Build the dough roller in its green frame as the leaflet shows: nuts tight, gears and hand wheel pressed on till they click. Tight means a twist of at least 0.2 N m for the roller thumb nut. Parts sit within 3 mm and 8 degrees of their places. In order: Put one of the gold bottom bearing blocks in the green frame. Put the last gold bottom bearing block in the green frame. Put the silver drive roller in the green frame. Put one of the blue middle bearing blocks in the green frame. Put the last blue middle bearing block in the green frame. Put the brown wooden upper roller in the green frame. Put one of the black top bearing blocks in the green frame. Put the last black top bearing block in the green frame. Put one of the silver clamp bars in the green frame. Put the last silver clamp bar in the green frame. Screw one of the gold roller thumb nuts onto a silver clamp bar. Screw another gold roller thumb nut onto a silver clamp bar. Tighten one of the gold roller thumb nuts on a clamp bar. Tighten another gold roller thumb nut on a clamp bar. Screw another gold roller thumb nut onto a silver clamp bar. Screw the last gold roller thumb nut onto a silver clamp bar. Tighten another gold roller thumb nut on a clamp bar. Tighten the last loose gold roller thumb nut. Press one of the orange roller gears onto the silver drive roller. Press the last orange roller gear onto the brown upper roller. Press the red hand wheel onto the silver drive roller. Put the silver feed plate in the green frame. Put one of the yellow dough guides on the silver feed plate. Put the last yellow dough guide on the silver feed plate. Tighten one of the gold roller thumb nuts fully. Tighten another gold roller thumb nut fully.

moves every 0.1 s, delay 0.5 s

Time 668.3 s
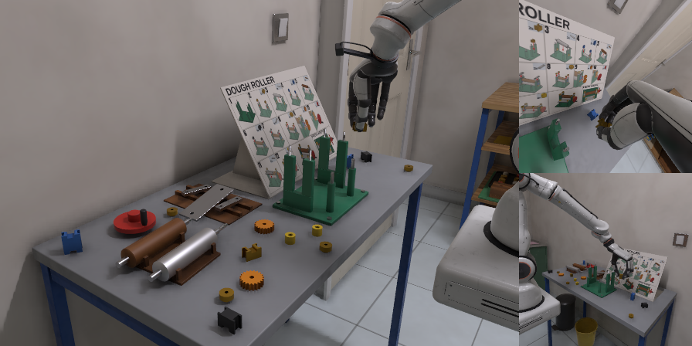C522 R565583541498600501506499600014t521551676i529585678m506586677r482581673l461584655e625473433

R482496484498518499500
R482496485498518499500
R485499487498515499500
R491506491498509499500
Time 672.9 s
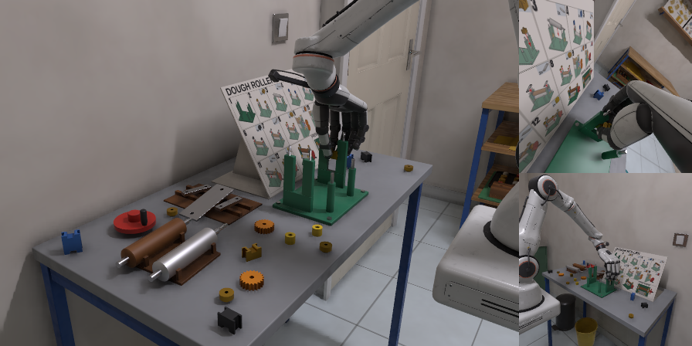C522 R548600529504600503559495581014t521550676i529585677m506585677r482581672l461584655e599479449

R501500499t500499500i500502500m500502500r500502500l500503500
Rt500498500i500502500m500503500r500503500l500503500
Ri500502500
R501498500m500501500r500502500
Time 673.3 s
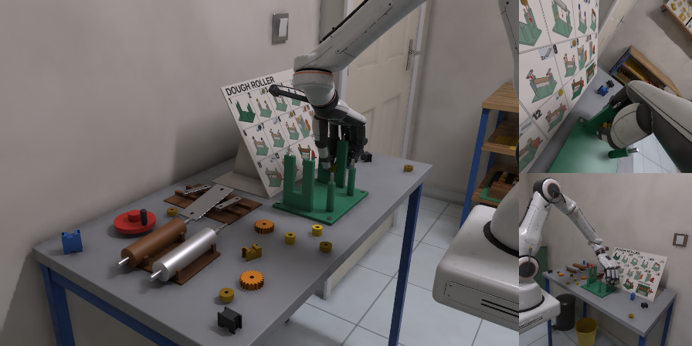C522 R548606529504600503559495581015t521549676i529585678m506585677r482582672l461584655e597480451

R501490500t501498500r500506500l500506500
R501479500t501497500i500501500m500500501
R500467500m500501500
R501459499m500501500
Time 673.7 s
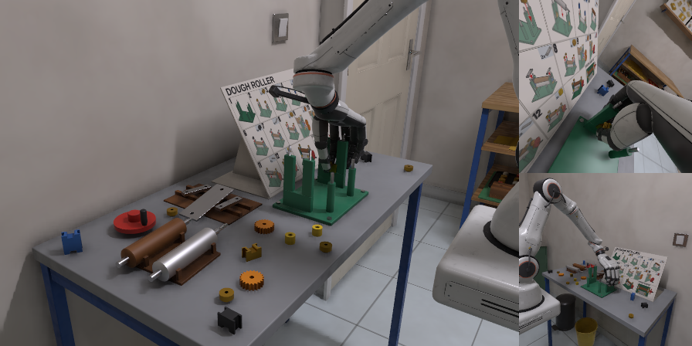C522 R548607529504600503559495581020t520547676i529588678m506588677r482584672l461587655e597480451

R501455497i500501500
R499456494500498499500t500499500i500502500m500501500r501501500l500501500
R495462482500494498500
R491470468500489498500
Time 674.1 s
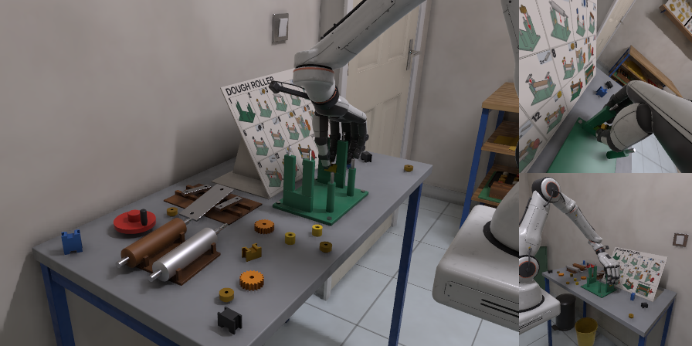C522 R548601529504600503559495581024t521544676i529589678m506589678r482590672l461593655e601478448

R488479456500485497500
R486487450500483497500
R484492448499482497500
R483495449499481497500
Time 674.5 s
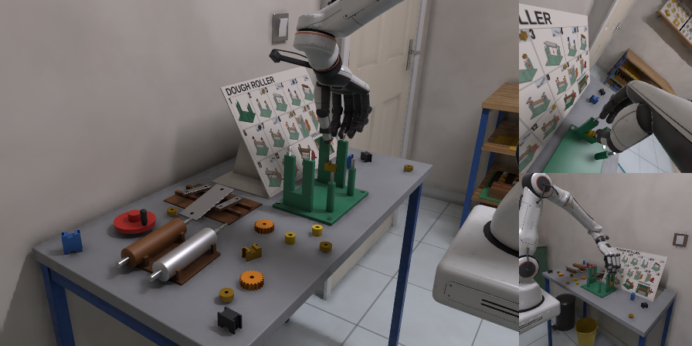C522 R547582527505600504557494582026t521543676i529591678m506590677r482591672l461594655e609475442

R482500450499482497500
R480506451498482496500
R477513454497482496500
R474519456497481497500
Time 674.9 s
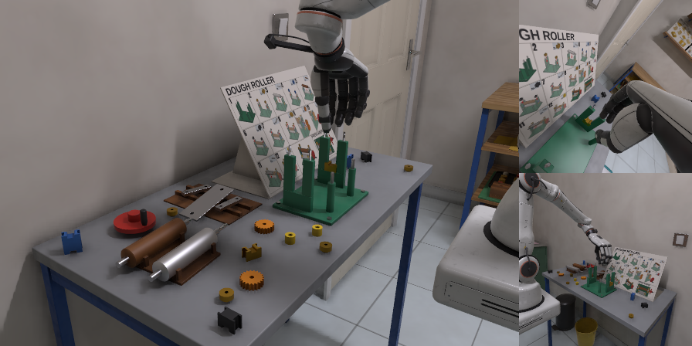C522 R542574508508600506537491593027t521542676i529591678m506591677r483591672l460594655e619473434

R473525459497482497500
R473529462497483497500
R472531465496484498500
R472531466496484498500
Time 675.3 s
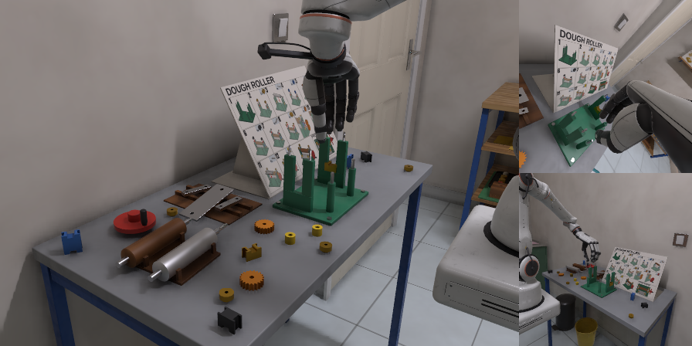C522 R533574487512599509510490599027t521542676i529591678m506591677r483591672l460594655e621473432

R472532465497484498500
R473532465497484498500
R473531466497485498500
R475529469497486499500
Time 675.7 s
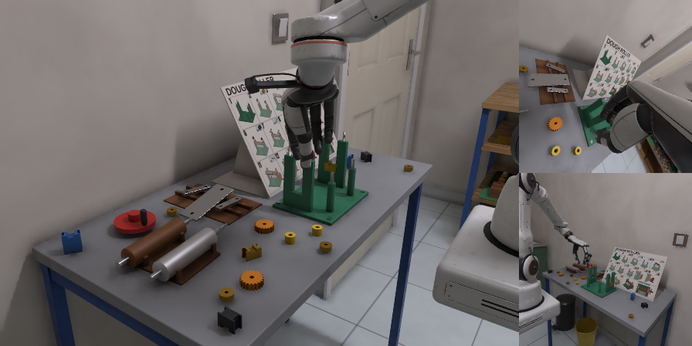C522 R521585469515598510483492598027t521542676i529591678m506591677r483591672l461594655e611474431

R481522477498489499500
R488514485498492500500
R494507492
R498503497499498501500
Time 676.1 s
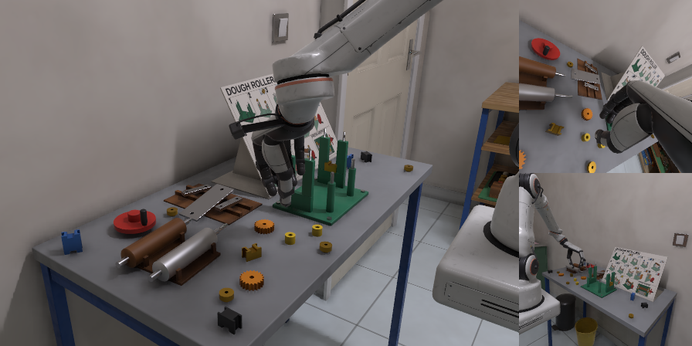C522 R509599455518598511461497592027t521542676i529591678m506591677r483591672l461594655e598478428

R500501499
hold
hold
hold
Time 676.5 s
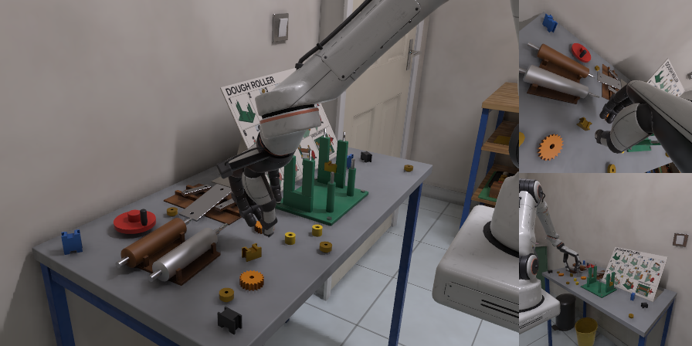C522 R501607446519598511448500585027t521542676i529591678m506591677r483591672l461594655e592480425

R496505498
R492511495
R491516494
R493518496
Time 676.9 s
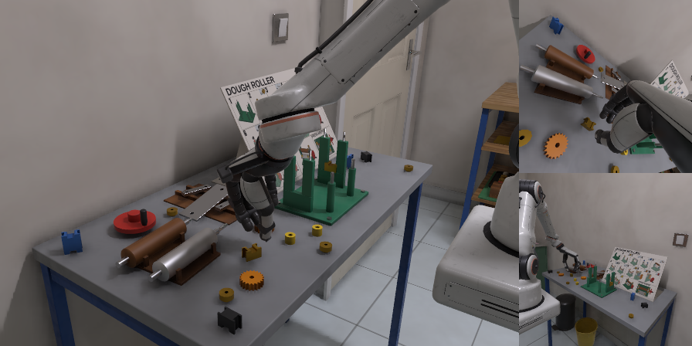C522 R501608445518598511447500585027t521542676i529591678m506591677r483591672l461594655e592480425

R497517498
R500515500t500502500i500498500m500498500r500498500l500496500
R501509500t500504500i500496500m500496500r500496500l500494500
R501503500i500496500r500496500l500494500
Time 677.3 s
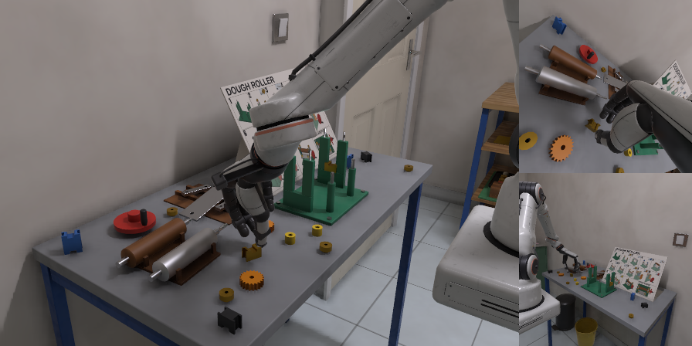C522 R498612443518598511447500585027t521542676i529591678m506591677r483591672l461594655e587482424

Rt500503500i500496500m500496500r500495500l501495500
Rt500503500i500495500m500496500r500495500
Rm500496500l500499500
Rt500499500i501499500m500501500l500499500
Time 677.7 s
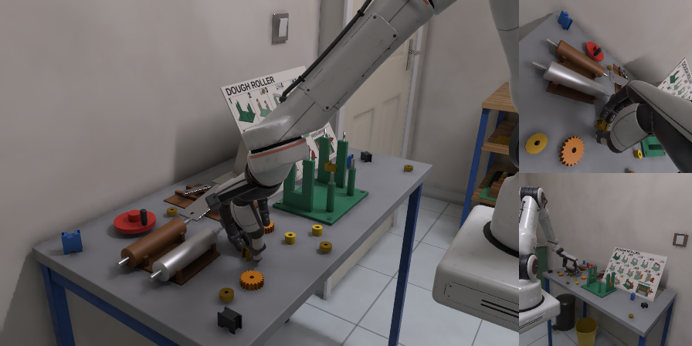C522 R496619443518598511447500585024t521544676i529589678m506589677r483589672l460591655e582485423

Rt501511497i500494498m500498499r500498500l500498500
Rt502524492i500488496m500495498
R502499501t503530489i499485494m500492497
R502492502t503526490i499484494
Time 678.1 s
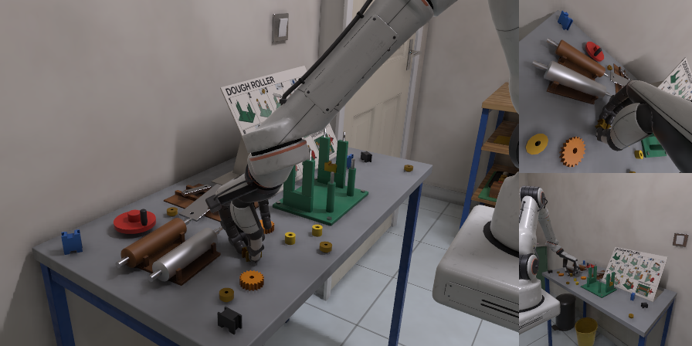C522 R496619443517598511447500585017t521547676i529586678m506585678r483583673l461586655e582485423

R503482505500502500500t502523492i499485495m500491497r500498500l500498500
R507470513500508500500t502517495i500487496m500492497
R512463522500514500500t501515495i500488496m500493497
R515459528500517500500t501517495
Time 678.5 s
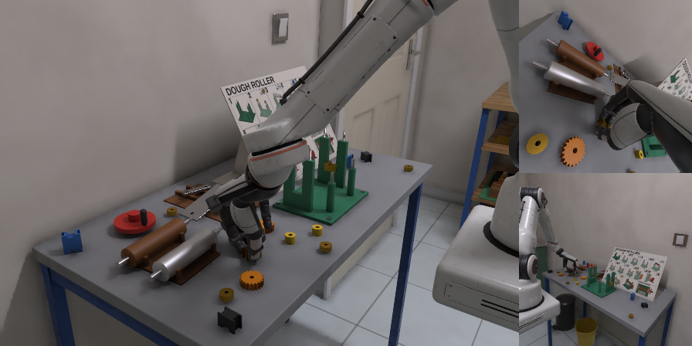C522 R496619443518598511447500585013t522551675i530585678m506586678r483582672l461584655e582485423

R515458530500518499500t502519494i499488496
R515459530500518499500t502520493i499487496m501493497
R515461530500519499500t502519493
R516467530501519499500t502518494i499488496
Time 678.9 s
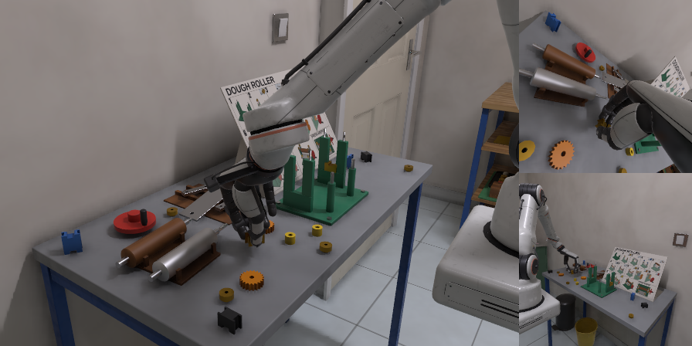C522 R499608448518598509457499590014t522550676i530585678m505585678r483580672l461582655e588482426

R515471531501518499500
R516477531501518499500
R516482531501519499500
R515488530500518499500t501517494
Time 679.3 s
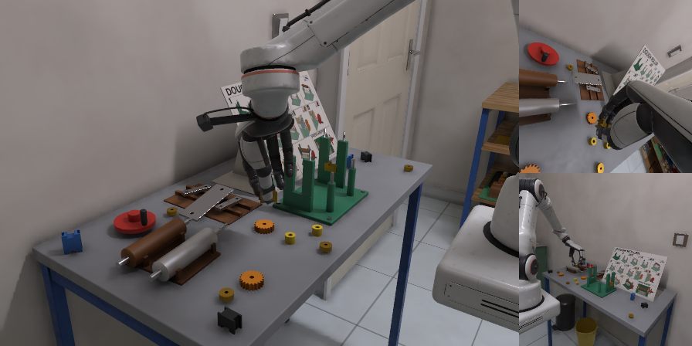C522 R506591460520598503483500599014t522550676i530585678m506585678r483580672l461582655e595478430

R515492530500518499500
R516496531501518499500
R516499531501518499500
R516501531501518499500
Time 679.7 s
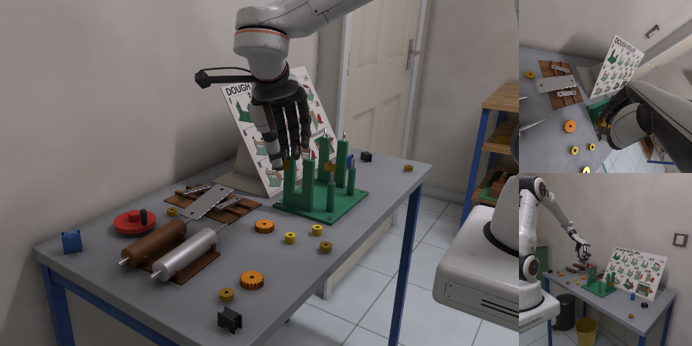C522 R512580473520598498511500599014t522550676i530585678m506585678r483580672l461582655e597478433

R515502529501517500500
R511505520501512500500
R507509510501507499500
R503508504
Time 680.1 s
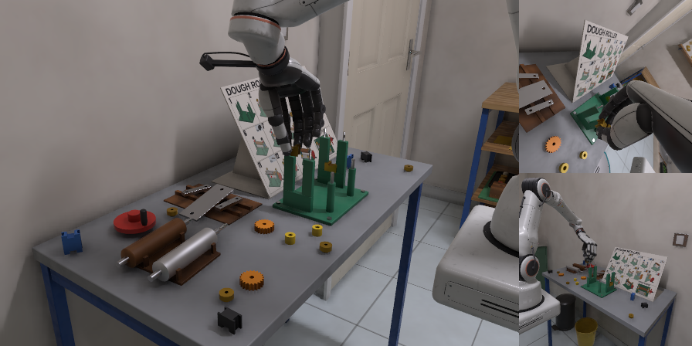C522 R518578486519598492537500593014t522550676i530585678m506585678r483580672l461582655e594479438

R502504502
R502501501500500500500
hold
hold
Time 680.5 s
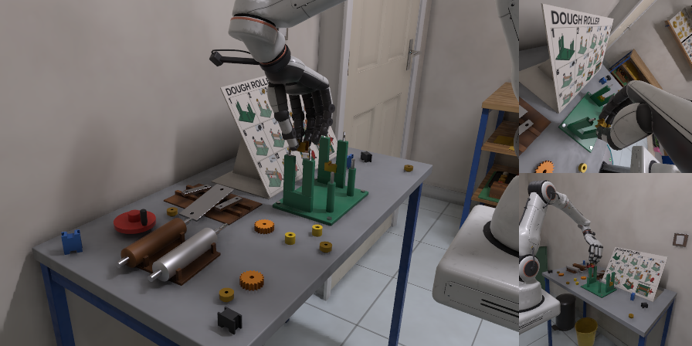C522 R523581494517598489554499584014t522550676i530585678m506585678r483580672l461582655e591481442

R500499499501500499500
R498501498502501497500
R499503498
R500505499
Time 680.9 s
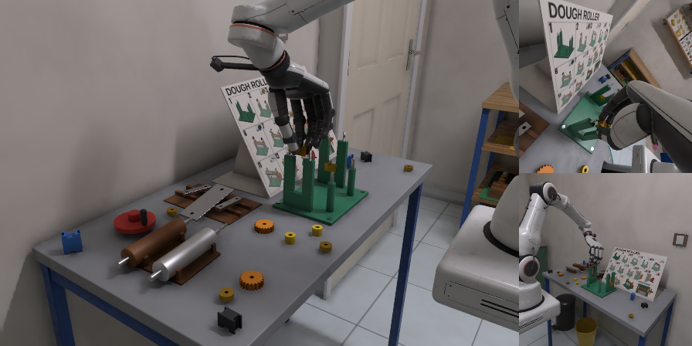C522 R523582495518598489555499584014t522550676i530585678m506585678r483580672l461582655e590481442

R502507500
R501508500
R501505500
hold
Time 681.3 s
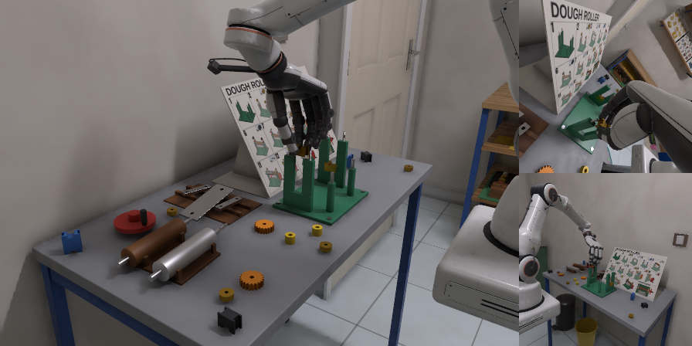C522 R522583494520597491556496583014t522550676i530585678m506585678r483580672l461582655e588483442

hold
hold
R501506500
R501514500
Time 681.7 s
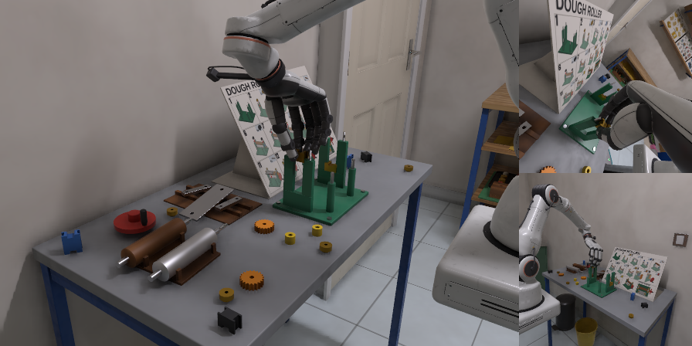C522 R523587494521597491555496583014t522550676i530585678m506585678r483580672l461582655e586483443

R501522500
R502527500
R501530500r500496498
R501527500
R501521500
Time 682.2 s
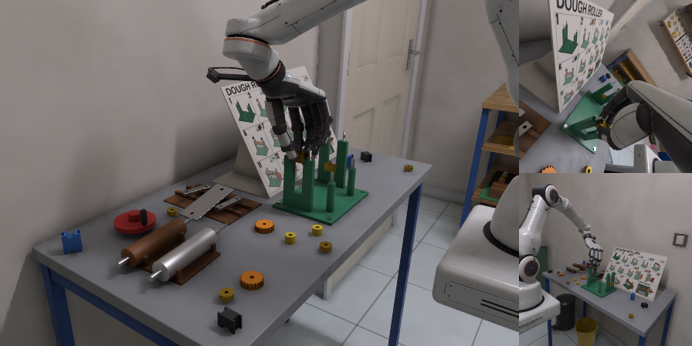C522 R523589494520597491555496583014t522550676i530585678m506585678r483580672l461582655e585484443

R501515499t501513496i500491497m500494498r500498499
R501507499t500505499i500497499m500498499r500499500
R501502499t500499500i500501500m500501500r500501500l500501500
Rt500499500i500501500m500501500r500502500l500502500
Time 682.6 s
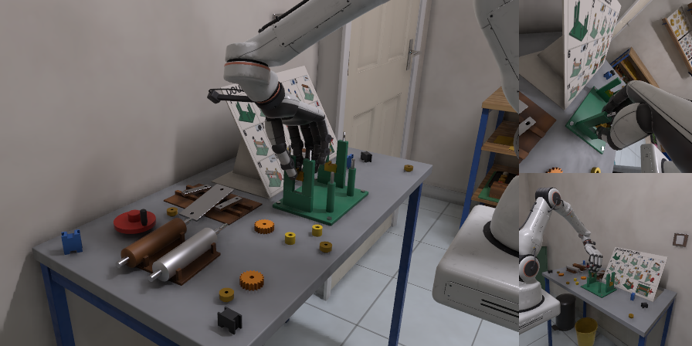C522 R523601495521597491555496583014t522550676i530585678m506585678r482581672l461582655e581487444

Rt500498500i500502500m500502500r500502500l500503500
Rt500498500i500502500m500502500r500502500l500503500
Rt500497500i500503500m500503500r500503500l500503500
hold
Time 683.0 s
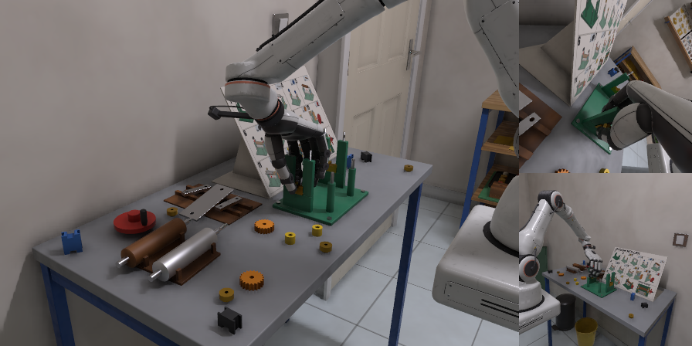C522 R523606495521597491555496583015t521549676i530586678m506585678r482581672l461582655e579488445

R501497500t500498500r500507500l500507500
R501489500m500501500l500507500
R501479500t500498501
R501467500
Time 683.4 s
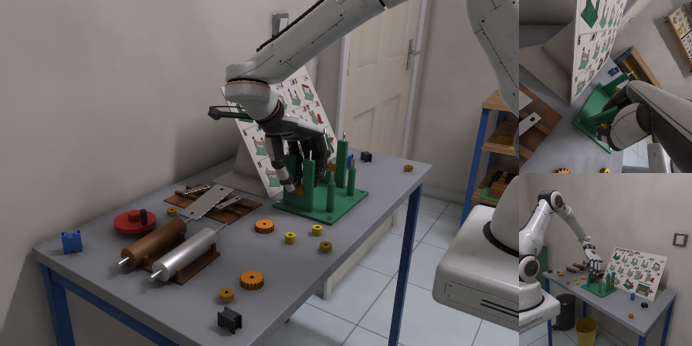C522 R523606494520597491555496583020t521547676i530588678m506588678r482583672l461586655e579488445

R502459500
R501455499500499500500
R499456497500497500500t500498500i500502500m500502500r500502500l500502500
R495463489500492501500t500493500i500508500m500508500r500508500l500507500
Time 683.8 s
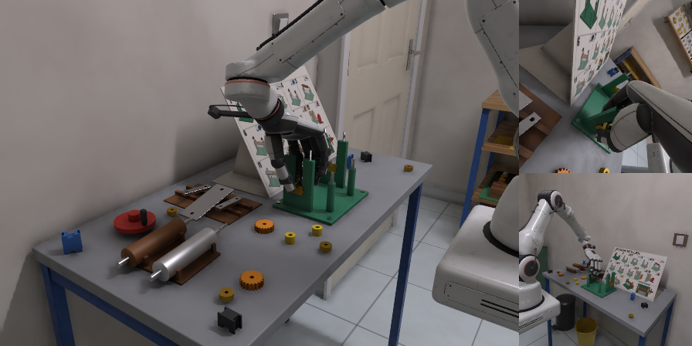C522 R523604494520597491555496583024t521544676i530590678m506590678r482590672l461593655e581487444

R491473480501487502500t500490500i500510500m500509500r500510500l500509500
R489483475501484502500i500507500m500507500r500507500l500507500
R488491473501482502500
R487495472500481503500
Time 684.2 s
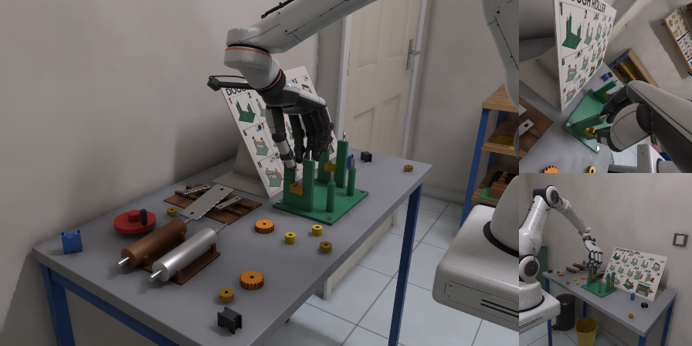C522 R522586494520598491555496584026t521543677i530590678m506590678r482591672l461594655e588482442

R487495472500482503500
R487495473500482503500
R486496474500482504500
R486499475500482504500
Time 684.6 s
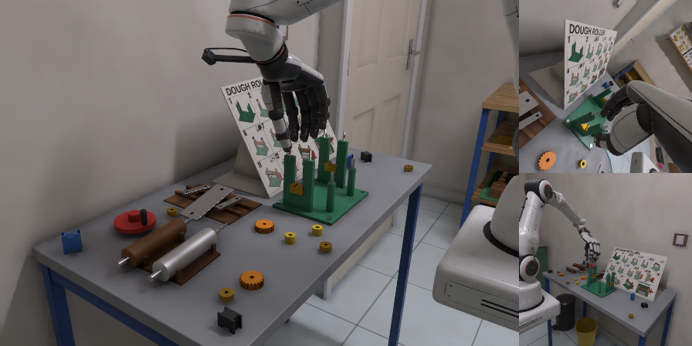C522 R518576486518598497537496593045t521533677i530600678m506600678r482601672l461603655e595479436

R484502475500481504500
R482506476499482503500
R481510478499482503500
R479514480499482503500
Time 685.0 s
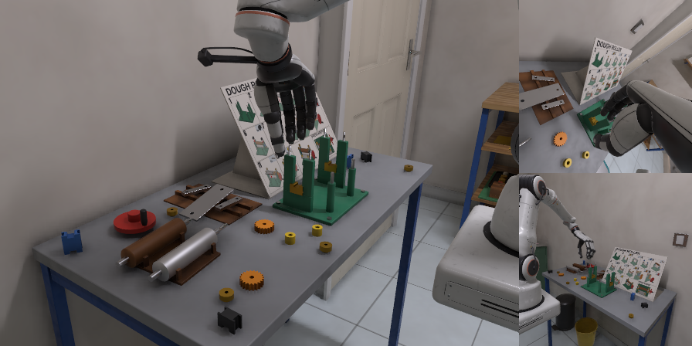C522 R511574474515599502509496600046t521533677i530600678m506600678r482601672l461603655e601476432

R477518480499482504500
R475521481498482504500
R475523482498481503500
R475524482499481503500
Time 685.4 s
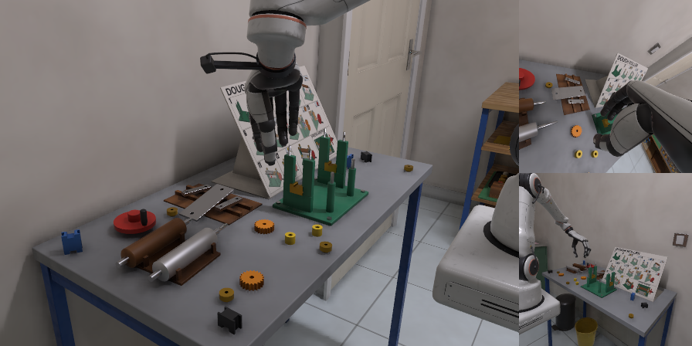C522 R503576463510599506481496598046t521533677i530600678m506600678r482601672l461603655e604476430

R474524482499482504500
R474524482498482504500
R474524483498482504500
R474524483498482504500
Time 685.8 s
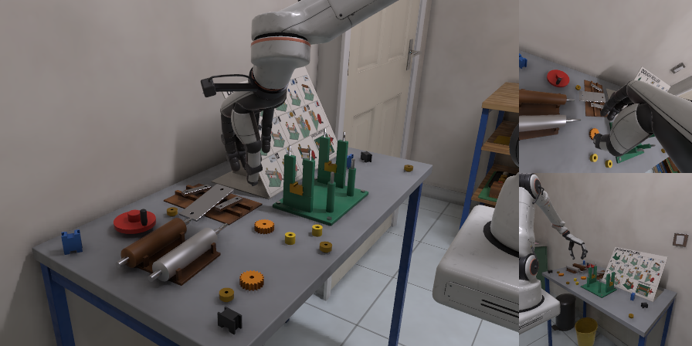C522 R491585455505600507455496589046t521533677i530600678m506600678r482601672l461603655e600477429

R475523483498482504500
R480518487498485503500
R486512492499490503500
R492506496499495503500
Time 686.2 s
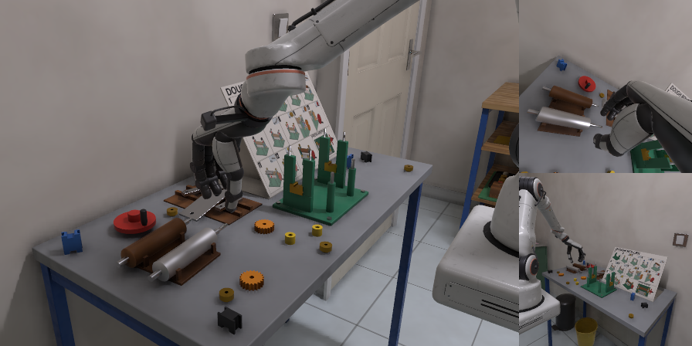C522 R479596446500600507432495573046t521533677i530600678m506600678r482601672l461603655e593479428

R497503499499498502500
hold
R501499501
R501499500
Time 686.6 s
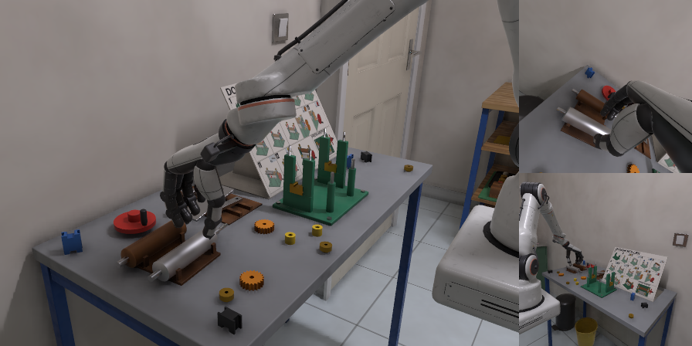C522 R469605440496600504417495555046t521533677i530600678m506600678r482601672l461603655e586483428

hold
hold
hold
hold
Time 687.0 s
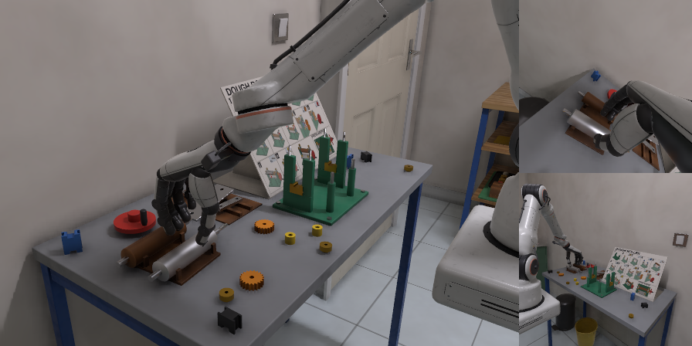C522 R467606439494600504415493552046t521533677i530600678m506600678r482601672l461603655e585483429

hold
R501498501
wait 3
R499505496
R497511492500499500500
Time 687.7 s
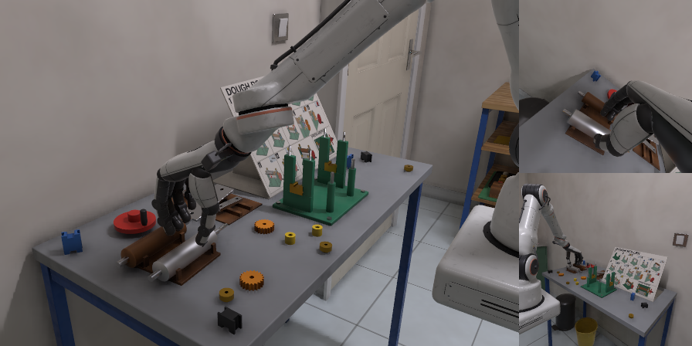C522 R467606439494600504415493552046t521533677i530600678m506600678r482601672l461603655e585483429

R496516491
R497518494
R499517497
R501514499t500505500i500497500m500497500r500498500l500498500
R501508500t500507500i500494500m500495500r500495500l500495500
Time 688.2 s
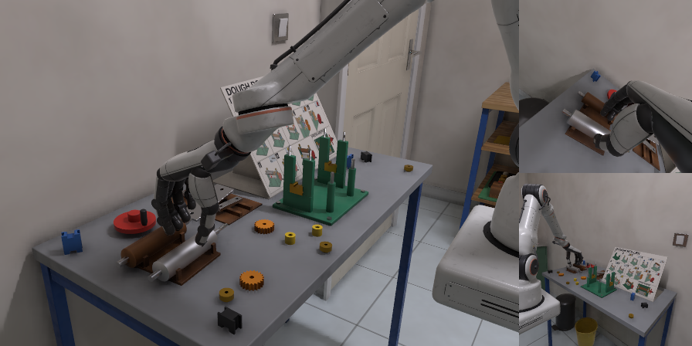C522 R467608438494600504415493552046t521533677i530600678m506600678r482601672l461603655e583484428

Rm500495500
Rt500501500i500494500m500495500r500495500l500495500
R501500501t501507498i500497499m500499499r500494500l500494500
Rt502519495i499492497m500497498
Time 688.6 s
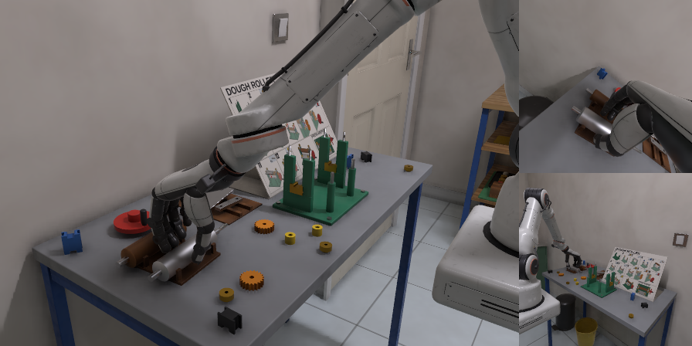C522 R465616435495600504414494551046t521533677i530600678m506600678r482601672l461603655e579487427

Rt503530491i499487496m500494497
Rt503531491i499485496m500493498r501496499
Rt503533490i500484496m500492498r501494498
R501497501t503532490
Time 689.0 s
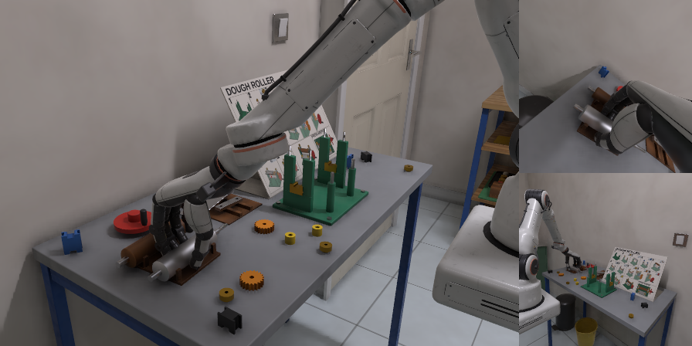C522 R465617435494600503414493551037t521536677i530594679m506594678r482595672l461597655e578487427

R501490501t503530490m500493497r500495498
R501480501t502528491i499486496m500494498
R501466501t502526492i499487496m500495498r500496499
R503459503t501524493r501497499
R509456510500500499500
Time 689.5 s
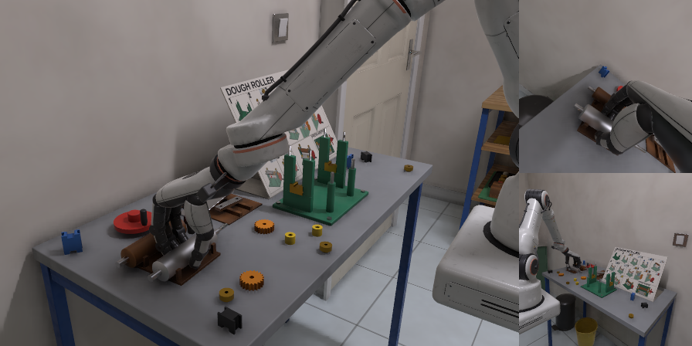C522 R466617435495600503414494551033t521539676i530594678m506594677r482593673l461593655e578487427

R515458518499501498500t500523493
R523464527499502497500
R528471534498502497500
R530475537498502497500
